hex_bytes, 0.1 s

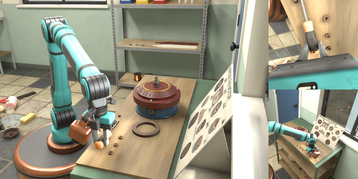R -145 587 830, 0 100 0, 94 0 -33, 32. Base. Camera 620, -1 41 91, 100 4 0

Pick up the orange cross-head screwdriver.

800800800800800800FFF800800800
